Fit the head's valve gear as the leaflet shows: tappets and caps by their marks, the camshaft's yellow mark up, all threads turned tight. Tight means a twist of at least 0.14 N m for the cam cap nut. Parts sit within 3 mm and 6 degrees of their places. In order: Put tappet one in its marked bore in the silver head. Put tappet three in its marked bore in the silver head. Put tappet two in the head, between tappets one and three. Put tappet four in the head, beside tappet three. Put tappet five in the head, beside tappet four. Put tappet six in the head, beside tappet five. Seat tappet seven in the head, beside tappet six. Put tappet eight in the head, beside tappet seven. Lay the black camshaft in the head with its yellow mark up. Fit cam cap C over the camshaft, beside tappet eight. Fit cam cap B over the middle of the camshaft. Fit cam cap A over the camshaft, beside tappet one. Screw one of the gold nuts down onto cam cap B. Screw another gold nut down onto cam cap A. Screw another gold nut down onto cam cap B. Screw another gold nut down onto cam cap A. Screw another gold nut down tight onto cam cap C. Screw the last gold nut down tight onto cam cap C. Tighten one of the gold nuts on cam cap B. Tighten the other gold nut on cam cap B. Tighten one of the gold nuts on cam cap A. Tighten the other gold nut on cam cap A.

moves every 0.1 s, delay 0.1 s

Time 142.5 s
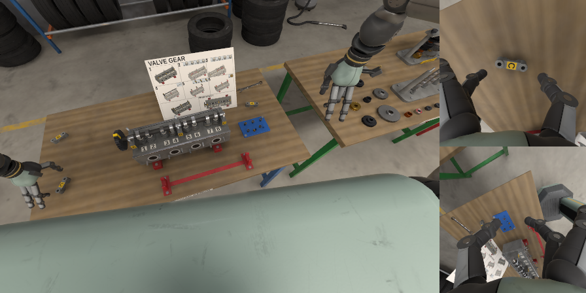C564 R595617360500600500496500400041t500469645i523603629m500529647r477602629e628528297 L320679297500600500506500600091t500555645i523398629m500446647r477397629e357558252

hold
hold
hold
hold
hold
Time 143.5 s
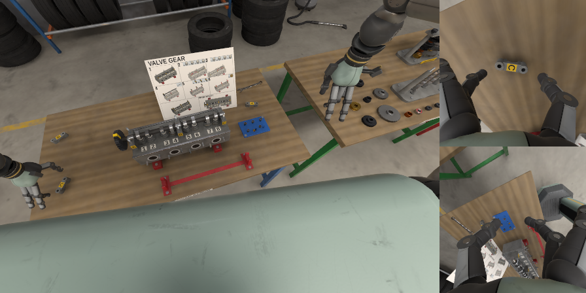C564 R595617360500600500496500400041t500469645i523602629m500529647r477602629e628528297 L320679297500600500505500600091t500555645i523398629m500446647r477397629e357558251

L502513497500497500500
L502516497
L502516498501499500500
L501515499
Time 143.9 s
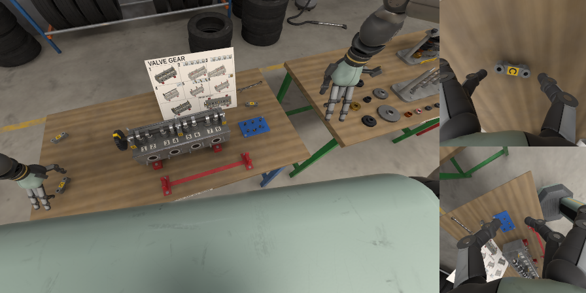C564 R595617360500600500496500400041t500469645i523603629m500529647r477602629e628528297 L321686296500600500503500600091t500555645i523398629m500446647r477397629e358562254

L501512499
L502506499
hold
hold
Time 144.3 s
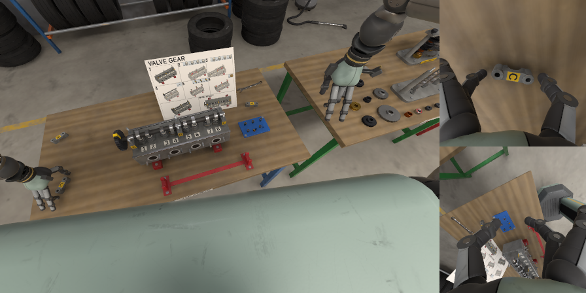C564 R595617360500600500496500400041t500469645i523603629m500529647r477602629e628528297 L321689296500600500503500600091t500555645i523398629m500446647r477397629e359564255

L500499499t500496500m500502500
Lt500493500m500505500
Lt500490500m500509500
Lt500490500m500511500
Lm500512500
Lt500495500m500510500
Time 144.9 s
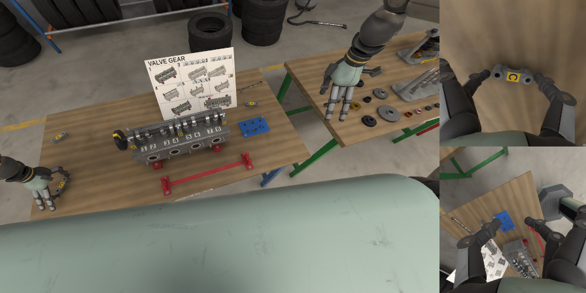C564 R595617360500600500496500400041t500469645i523603629m500529647r477602629e628528297 L321689296500600500503500600075t500547645i523398629m500454646r477397629e359564255

Lt500506500m500501500
Lt500502500i500501501m500505500r500502502
Lt500499500i500505504m500507499r500506505
Lt500495500i500507506m500510499
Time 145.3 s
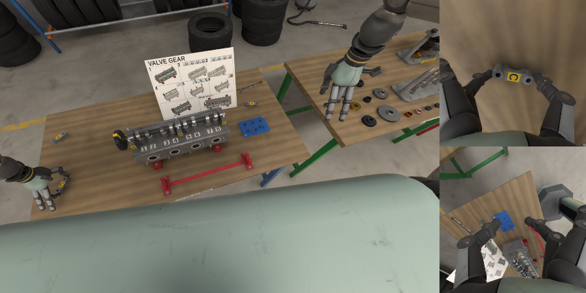C564 R595617360500600500496500400041t500469645i523602629m500529647r477602629e628528297 L321689296500600500503500600071t500548645i523398630m500459647r477397629e359564255

Lt500494500i500507506m500509499r500506505
Lt500493500i500506505r500506505
Lm500508499r500506505
L501497499i500503502r500507505
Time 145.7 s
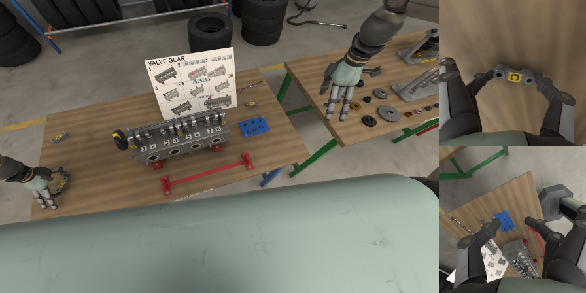C564 R595617360500600500496500400041t500469645i523603629m500529647r477602629e628528297 L321689296500600500503500600068t500547645i523405636m500462646r477404635e359564255

L503488500i500502501m500509499r500504503
L507477502
L517470507500498500500i500503502r500501501
L528468511499497499500i500505503r500500499
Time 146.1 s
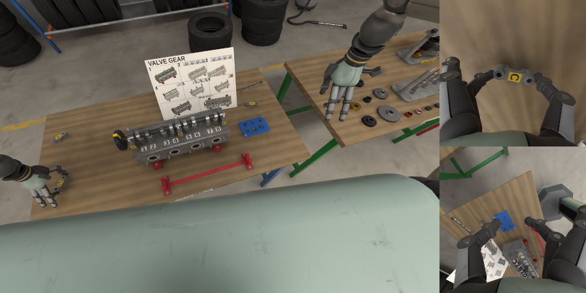C564 R595617360500600500496500400041t500469645i523602629m500529647r477602629e628528297 L322684297500600500502500600067t500547645i523409638m500462646r477409639e358561252

L537468514499497500500
L541469515500497500500
L541470515500497500500i500503501
L541470515500497500500
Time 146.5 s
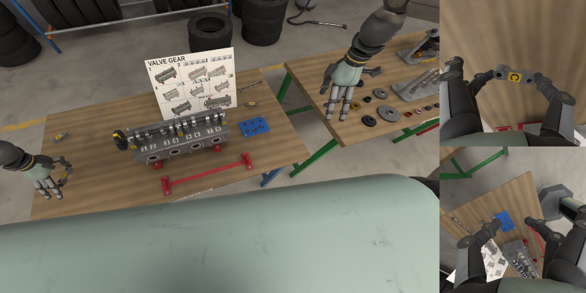C564 R595617360500600500496500400041t500469645i523602629m500529647r477602629e628528297 L339670304500600500497500600067t500547645i523413641m500462646r477413642e355553245

L541470516500497499500i500503501
L541470516500497499500
L541470516500497500500e501491511
L542470516500497500500e502490515
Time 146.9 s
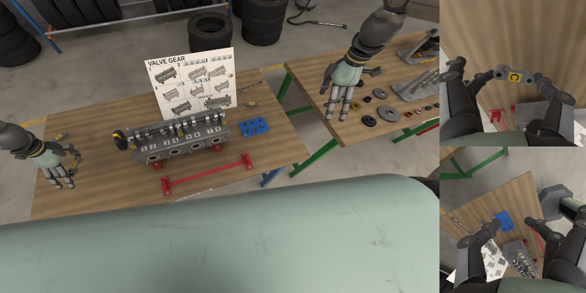C564 R595617360500600500496500400041t500469645i523602629m500529647r477602629e628528297 L354659310500600500493500600067t500547645i523417642m500462646r477414642e355551245

L542470515500497499500
L541470515499497499500
L541470515499497500500
L541471516500497500500
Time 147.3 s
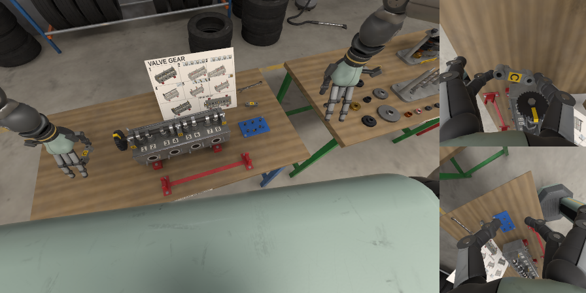C564 R595617360500600500496500400041t500469645i523602629m500529647r477602629e628528297 L372646317500600500488500599067t500547645i523417642m500462646r477414642e356548251

Re499501502 L543474517500497500500e510484530
L545478517500497499500e514474535
L547483517500496500500e518473539
L548487518500496500500e521479540
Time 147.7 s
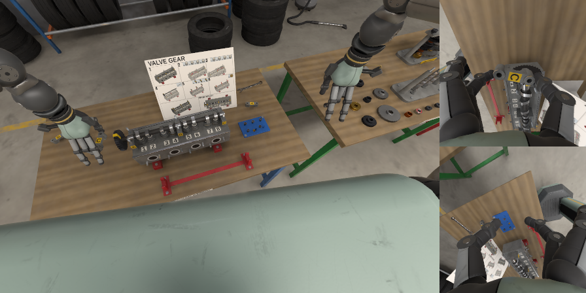C564 R595617360500600500496500400041t500469645i523603629m500529647r477602629e628528297 L391634325500600500484500599067t500547645i523417642m500462646r477414642e360540263

L548493518500496499500
L549498518500496499500
L549499519500496500500
L549500518500496500500e533490540
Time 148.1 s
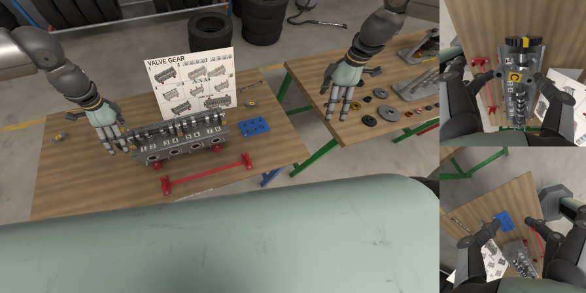C564 R595617360500600500496500400041t500469645i523603629m500529647r477602629e627528297 L412631334500600500478500597067t500547645i523417642m500462646r477414642e369535280

L549500518500496499500e537487538
L549500519500496499500
L549500518501496500500
L548501518501497500500
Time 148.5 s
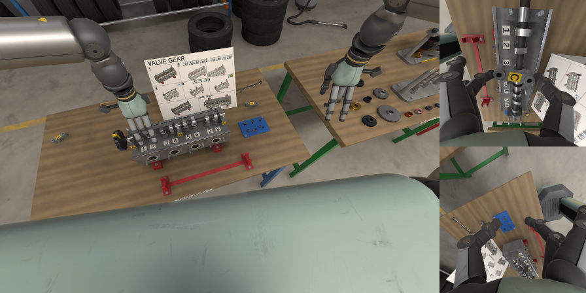C564 R595617360500600500496500400041t500469645i523603629m500529647r477602629e627528297 L433632343500600499472501596067t500547645i523417642m500462646r477414642e384531296

L548501518500497500500
L548500518500496499500
L548500518501496499500
L548500518501496500500e547502520
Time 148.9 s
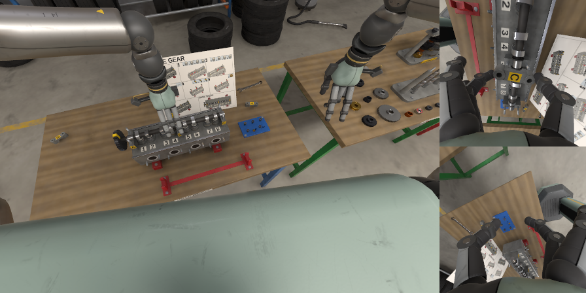C564 R595617360500600500496500400041t500469645i523602629m500529647r477602629e627528296 L455632351500600499466501594067t500547645i523417642m500462646r477414642e401533309

L548500518500496500500
L548499519500496500500
L548500518501496500500
L547501518501497500500e556502507
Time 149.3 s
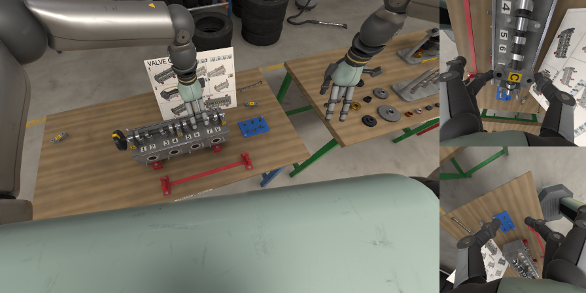C564 R595617360500600500496500400041t500469645i523603629m500529647r477602629e627528296 L476633360500600499460501592067t500547645i523417642m500462646r477414642e423535317

L545500517501497499500e558499503
L540500516501497499500
L528504510501498500500
L515508505
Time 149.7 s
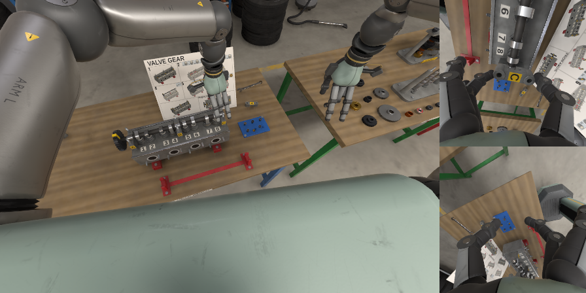C564 R595617360500600500496500400041t500469645i523603629m500529647r477602629e627528296 L496633368500600499456501590067t500547645i523417642m500462646r477414642e446536318

L506505501500499500500
L500501499
L498499498501500499500
hold
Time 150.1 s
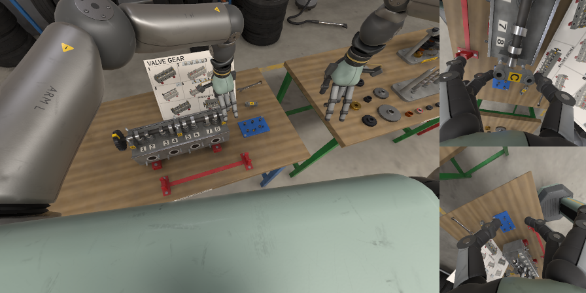C564 R595617360500600500496500400041t500469645i523603629m500529647r477602629e627528296 L500636370500600499455501589067t500547645i523417642m500462646r477414642e452539318

hold
hold
hold
L498499498
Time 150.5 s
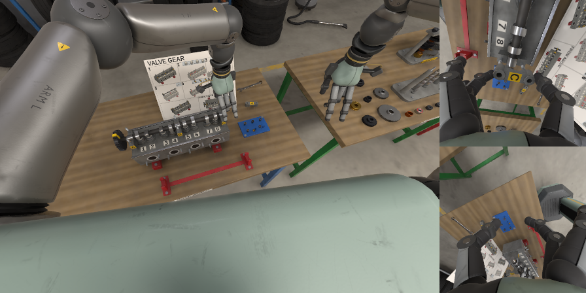C564 R595617360500600500496500400041t500469645i523602629m500529647r477602629e627528296 L500635370500600500455500589067t500547645i523417642m500462646r477414642e452539318

L497499498
hold
hold
hold
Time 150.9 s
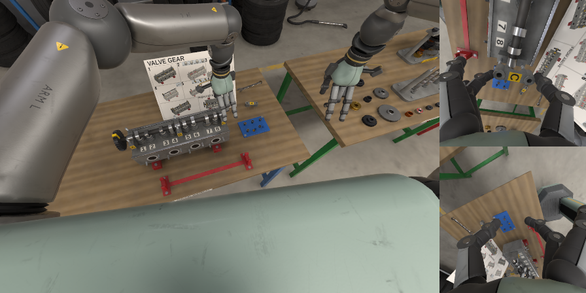C564 R595617360500600500496500400041t500469645i523602629m500529647r477602629e627528296 L500636370500600500455500589067t500547645i523417642m500462646r477414642e451539318

hold
L499501497
L500503496500499501500
L500504496
L501504496
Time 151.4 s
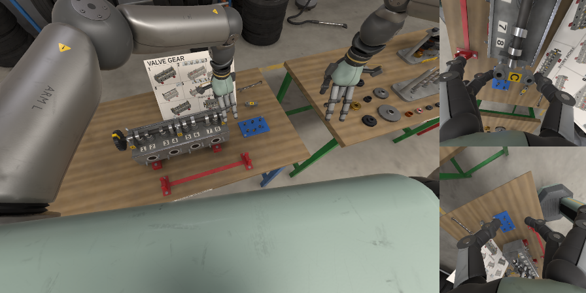C564 R595617360500600500496500400041t500469645i523602629m500529647r477602629e627528296 L500637369500600500454500589067t500547645i523417642m500462646r477414642e451539318

L501505496
L500505496
L499504497
L499504498
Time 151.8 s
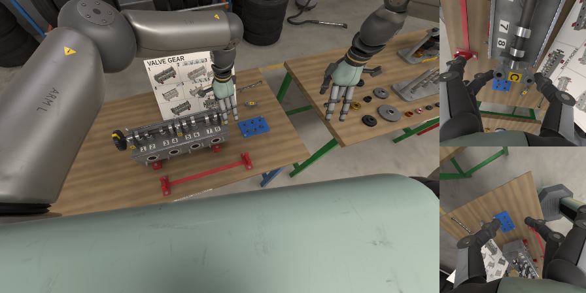C564 R595617360500600500496500400041t500469645i523603629m500529647r477602629e627528296 L501639368499600500454500589067t500547645i523417642m500462646r477414642e452541318

L499504499
L499505499
L499505498
L498505498
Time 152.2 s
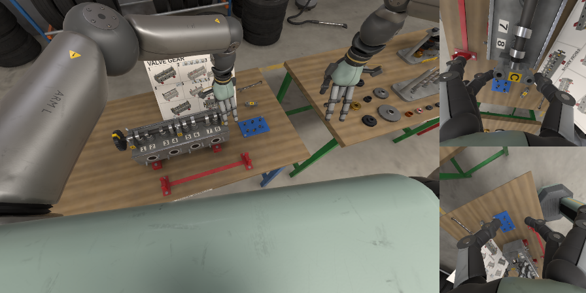C564 R595617360500600500496500400041t500469645i523602629m500529647r477602629e627528296 L501642369499600500454500589067t500547645i523417642m500462646r477414642e453542318

L498504498
L499504498
L499504499
L499505499
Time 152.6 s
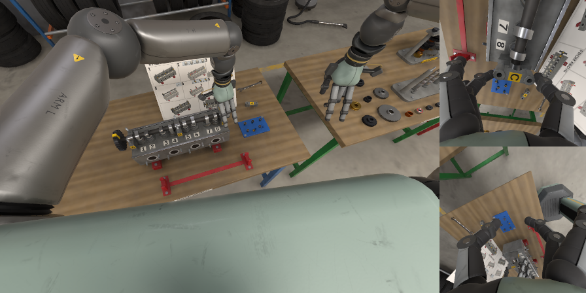C564 R595617360500600500496500400041t500469645i523603629m500529647r477602629e627528296 L501644368499600500454500589067t500547645i523417642m500462646r477414642e453544318

L499505498
L499504498
L499504498
L499505498
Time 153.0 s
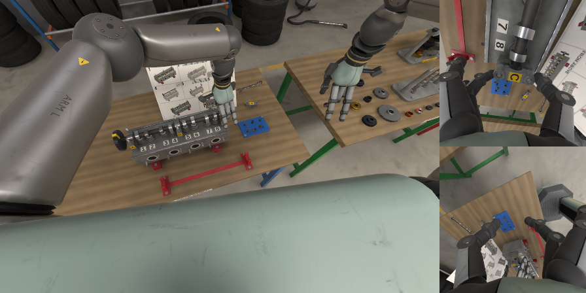C564 R595617360500600500496500400041t500469645i523603629m500529647r477602629e627528296 L501646369499600500454500589067t500547645i523417642m500462646r477414642e453545318

L499505498
L498504498t500495500i500501501m500506500r500496497
Lt500498500i500501500m500502500r500499499
L499500498t500501500i500500499m500499500r500499500
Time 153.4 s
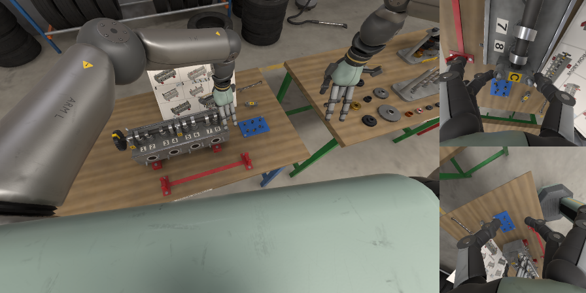C564 R595617360500600500496500400041t500469645i523602629m500529647r477602629e627528296 L500649369499600500454500589068t500547645i523417643m500461646r477414642e454547318

Li500499500
Lt500501500i500499500m500499500
Lt500501500m500499500
Lt500504500i500498499m500496500r500498499
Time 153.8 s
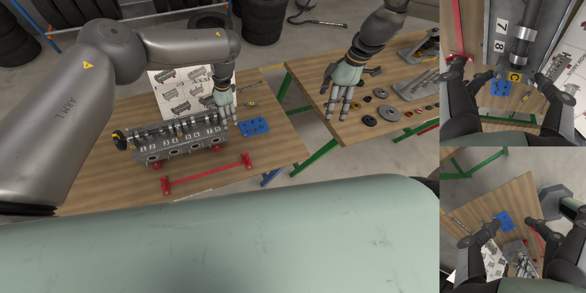C564 R595617360500600500496500400041t500469645i523602629m500529647r477602629e627528296 L500649369499600500454500589071t500548645i523417642m500460646r477414642e454547318

Lt500507500i500492495m500491500r500493496
Li500487492m500491500r500490493
Lt500503500i500486491r500490492
Lt500500499i500490493r500494495
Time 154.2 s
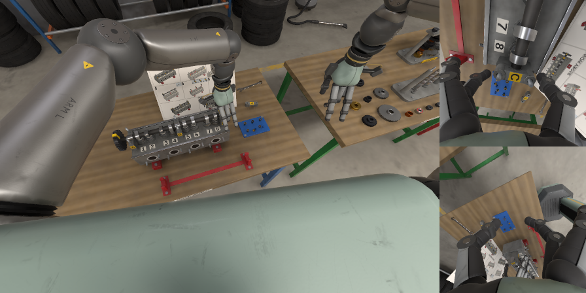C564 R595617360500600500496500400041t500469645i523603629m500529647r477602629e627528296 L501649368499600500454500589084t500554645i523408637m500452647r477407637e454547318

Lt500498500i500493494r500496497
Lt500497500
Li500496496r500495496
Li500496496r500496496
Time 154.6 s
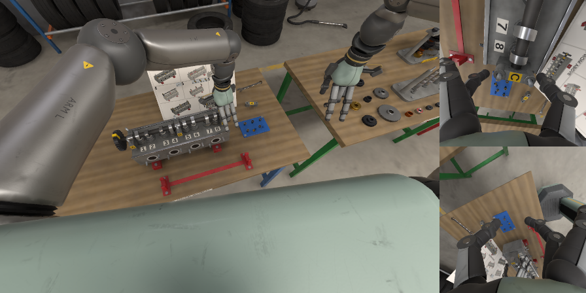C564 R595617360500600500496500400041t500469645i523602629m500529647r477602629e627528296 L501649368499600500454500589084t500552645i523402633m500451647r477403634e454547318

Lr500496496
Lr500496496
L499497499r500493494
L499489499i500496496
L499480498r500496496
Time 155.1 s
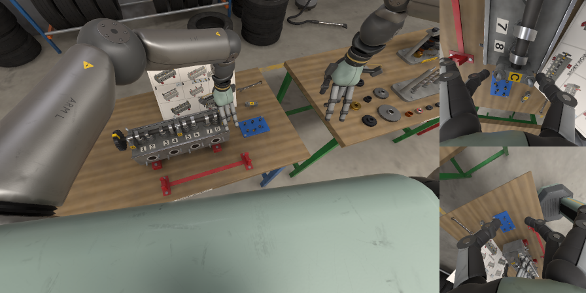C564 R595617360500600500496500400041t500469645i523602629m500529647r477602629e627528296 L501649369499600500454500589083t500551645i523402633m500451647r477402633e454547318

L498471498r500498498
L498466498
L499470498500500501500i500496496
L499478498
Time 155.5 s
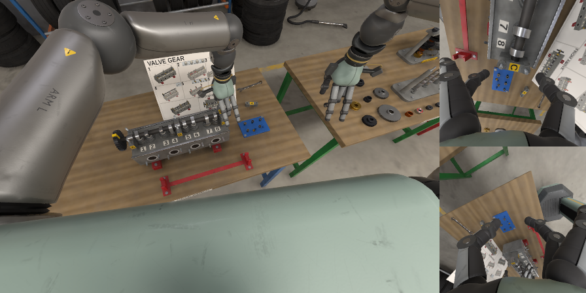C564 R595617360500600500496500400041t500469645i523603629m500529647r477602629e627528296 L500638369500600500454500589083t500551645i523402633m500451647r477398629e451540318

L499489498
L499496499
Li500496496
hold
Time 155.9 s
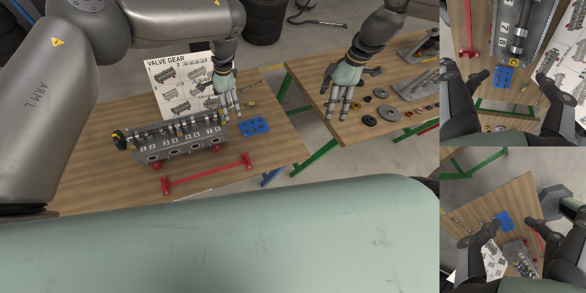C564 R595617360500600500496500400041t500469645i523603629m500529647r477602629e627528296 L500632369499600500454499589083t500551645i523402634m500451647r477397629e452537318

B501501500
B505506500
B514514500
Li500496496 B524523500
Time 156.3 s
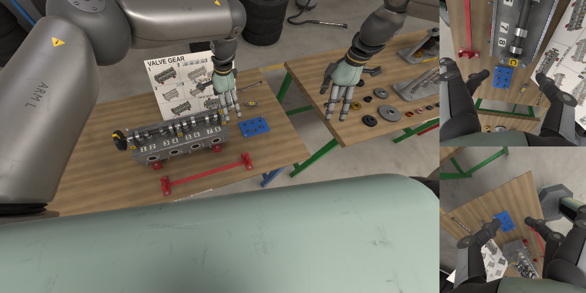C564 R594617360499600500496500400041t500469645i523603629m500529647r477602629e626528297 L500632369498600500454499589083t500551645i523403634m500451647r477397629e451537318

B532532500
B538539501
B542543501
B544543500
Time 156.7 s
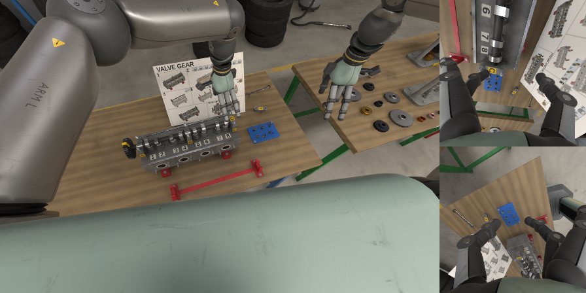C564 R594617361500600500496500400041t500469645i523602629m500529647r477602629e625528298 L499632369499600500454499589083t500551645i523403634m500451647r477397629e450537318

Li500496497 B542542500
B538538500
B532532500
Li500496496 B525524500
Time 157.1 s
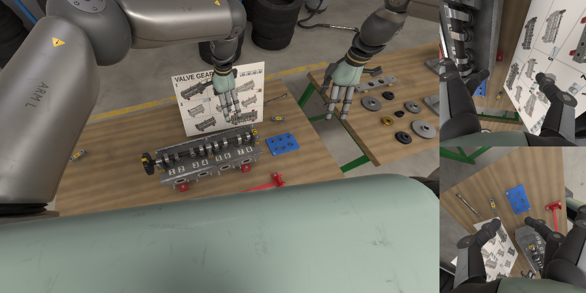C564 R595617359500600500496500400041t500469645i523602629m500529647r477602629e626528297 L501632368499600500454500589083t500551645i523401633m500451647r477397629e451537318

B516516500
Li500496497
hold
hold
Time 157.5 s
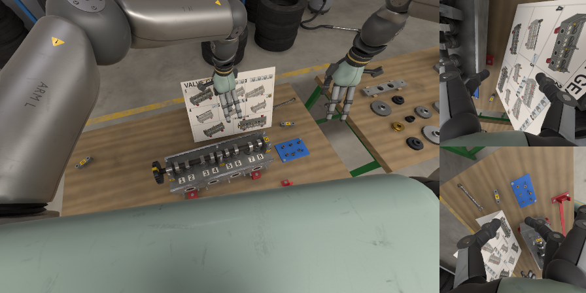C564 R596617359500600500496500400041t500469645i523602629m500529647r477602629e629528294 L502632368499600500454500589083t500551645i523401632m500451647r477397629e454536316

hold
hold
hold
hold
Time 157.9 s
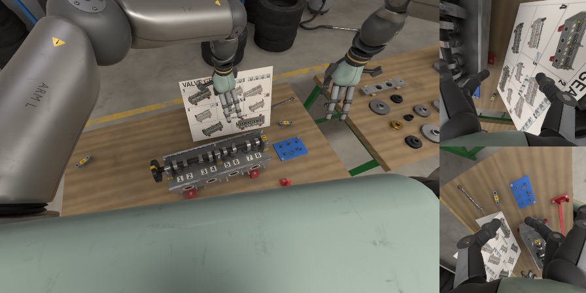C564 R594617360499600500496500400041t500469645i523602629m500529647r477602629e626528297 L500632369498600500454499589083t500551645i523397629m500451647r477397629e451537318

hold
hold
hold
L489502496500496500500t500502500m500498500
